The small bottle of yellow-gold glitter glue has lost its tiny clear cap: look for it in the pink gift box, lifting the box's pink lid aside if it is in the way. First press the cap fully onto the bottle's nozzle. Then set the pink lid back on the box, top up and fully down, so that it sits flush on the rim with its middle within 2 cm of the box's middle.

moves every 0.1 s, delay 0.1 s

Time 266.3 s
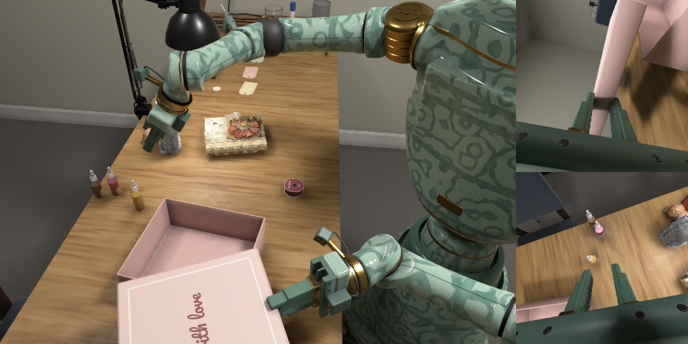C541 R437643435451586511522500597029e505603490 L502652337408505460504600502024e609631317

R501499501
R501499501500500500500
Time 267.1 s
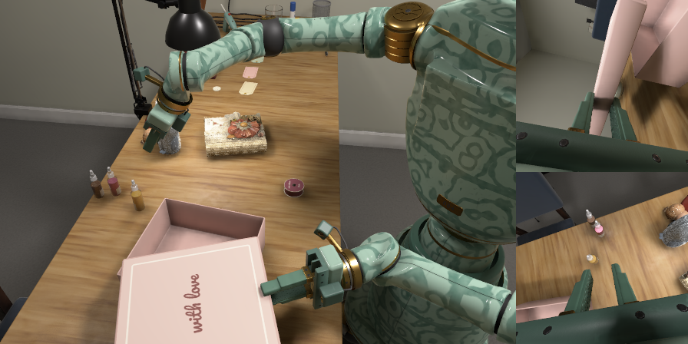C541 R437643435451586511522500598029e505603490 L499652346404505473505600502024e606629318

L483501548499521500500
L486502546500520500500
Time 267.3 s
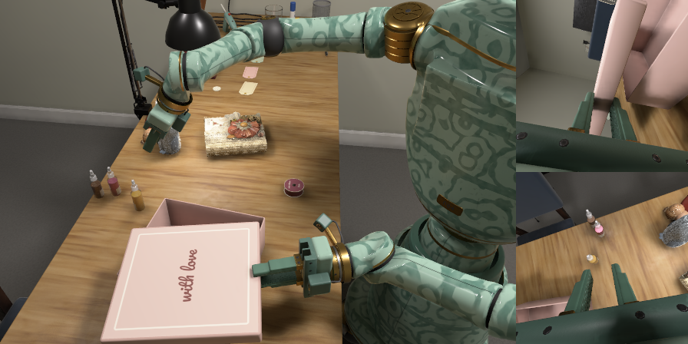C541 R437643435451586511522500598029e505603490 L495652356401505488505600500024e603627319

L490502541500517499500
L496503531500510499500
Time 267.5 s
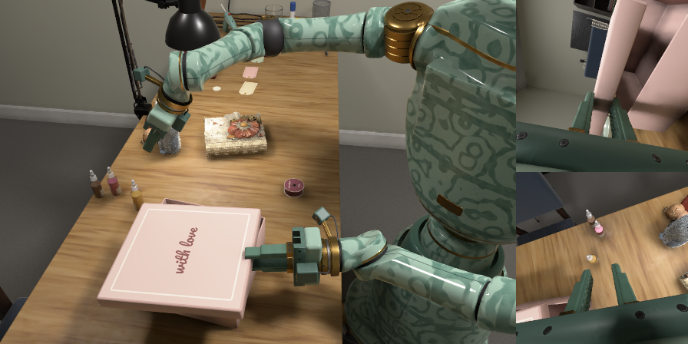C541 R437643435451586511522500598029e505603490 L491653368400505506505600499024e598624323

L501502520
L503501511
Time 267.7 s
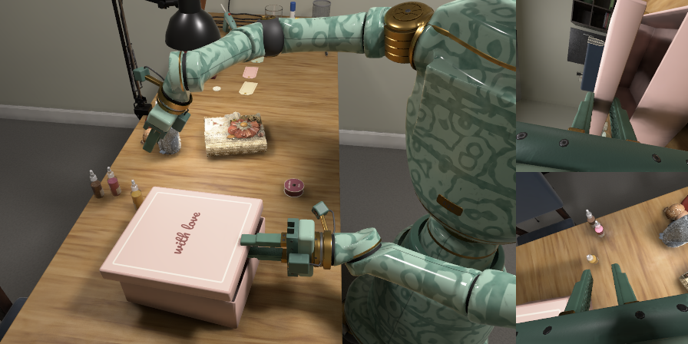C541 R437643435451586511522500598029e505603490 L490654373401506512506600499024e597625324

hold
hold
